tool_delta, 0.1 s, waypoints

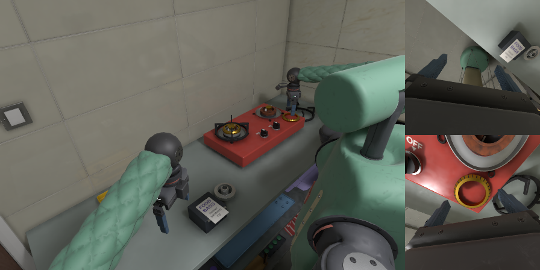R 480 715 1340, 0 100 0, 10 0 100, 110. L -115 544 462, 0 100 0, 40 0 91, 110. Base. Camera 863, -4 54 84, 100 7 0

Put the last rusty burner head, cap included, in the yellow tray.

R515507482500500500500 L500501500 B500499500
